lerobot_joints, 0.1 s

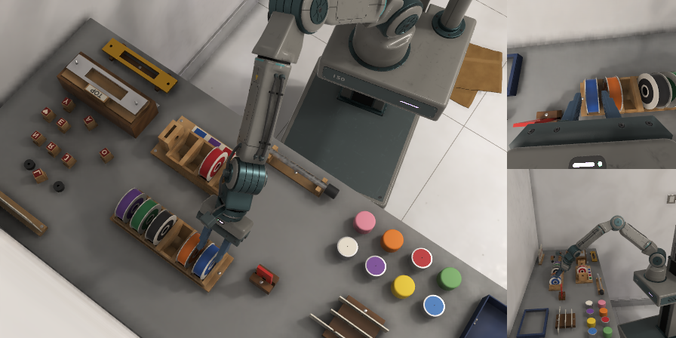R joints 36 48 36 84 -59 26 -138, 762 -164 109, 58 -13 -80, -21 -98 0, 38. Torso joints 467. Camera 1047 51 1437, -35 -14 -93, -40 92 1
{"j1.pos": 35.9, "j2.pos": 48.1, "j3.pos": 36.1, "j4.pos": 84.3, "j5.pos": -59.4, "j6.pos": 25.9, "j7.pos": -137.6, "grip.pos": 34, "t1.pos": 467.0}

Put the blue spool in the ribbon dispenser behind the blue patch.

{"j1.pos": 34.7, "j2.pos": 50.5, "j3.pos": 35.1, "j4.pos": 82.0, "j5.pos": -60.1, "j6.pos": 25.5, "j7.pos": -137.6, "grip.pos": 34, "t1.pos": 467.1}
